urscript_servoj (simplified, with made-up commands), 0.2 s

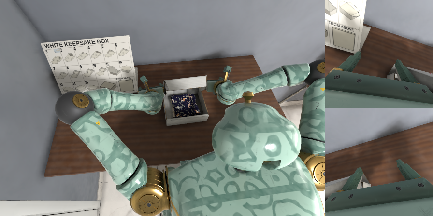R joints 135 27 -123 122 -164 85 90, 627 -113 92, 82 -2 -57, -5 -100 -4, 96. L joints 151 35 -145 128 -164 65 104, 624 206 91, 82 1 -57, 4 -100 4, 96. Torso joints 138. Base. Camera 108 195 764, 50 -4 -87, -13 -99 -2
right: servoj([2.3573, 0.4738, -2.1384, 2.1257, -2.8612, 1.4911, 1.5764])
right: rq_move(33)
left: servoj([2.6398, 0.6148, -2.5331, 2.2328, -2.8672, 1.1325, 1.8090])
left: rq_move(32)
set_torso([0.138])
set_base([0.000, 0.000, 0.0000])

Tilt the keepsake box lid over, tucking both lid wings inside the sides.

right: servoj([2.3665, 0.4533, -2.1507, 2.1320, -2.8589, 1.4919, 1.5905])
right: rq_move(28)
left: servoj([2.6579, 0.5758, -2.5584, 2.2408, -2.8649, 1.1202, 1.8484])
left: rq_move(27)
set_base([0.000, 0.000, 0.0001])
